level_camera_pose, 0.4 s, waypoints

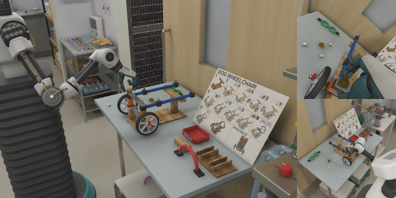R -128 562 1353, 0 100 0, 90 0 44, 36, tips 15 21 124, 24 73 125, 7 73 125, -10 40 66, -22 39 60. Base. Camera 734, -2 42 91, 100 5 0
R468641588500600500590500544036t500500500i500500500m500500500r500500500l500500500 B500500500

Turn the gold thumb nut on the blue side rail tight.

R468641588500600501590500543036i500501500r500500499
